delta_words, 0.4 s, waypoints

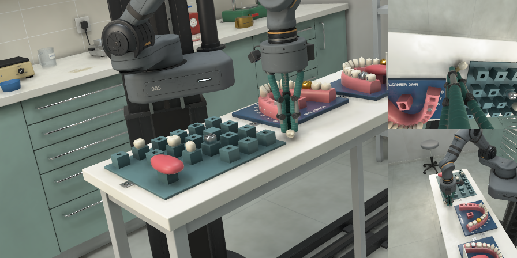R 165 400 1097, -1 100 0, -11 0 -99, 10. Base. Camera 390, -5 32 94, 99 14 0

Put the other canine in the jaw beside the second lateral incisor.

R right 15 away 6 cw 16 close 2 B500500500
